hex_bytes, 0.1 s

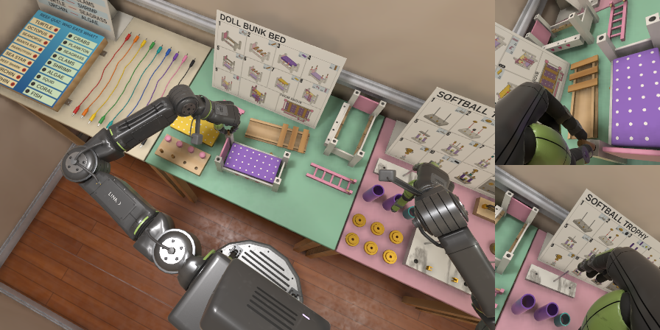R 374 739 182, 0 100 0, 60 0 80, 96, tips 15 -12 123, 21 106 124, 4 106 125, -13 107 122, -28 104 102. L -65 926 416, 0 100 0, -99 0 -16, 0, tips 15 -35 124, 16 -54 126, 6 -45 63, -10 -42 56, -22 -42 51. Base. Camera 1829, -1 95 31, 100 1 0

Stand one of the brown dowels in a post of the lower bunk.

8008008008008008000008008008008008008008008008008008008008008008007FD803820800800800FFF800800800800800800800800800800800800800800800800800800
